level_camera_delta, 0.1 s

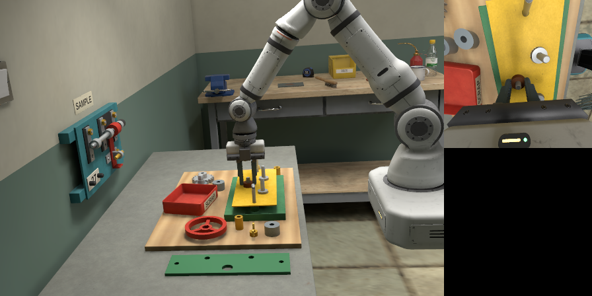R 38 511 1337, 1 100 0, 99 -1 -10, 28. Base. Camera 589, -2 29 96, 100 8 0

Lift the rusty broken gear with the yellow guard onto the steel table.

R500489500500500500473 B500500500
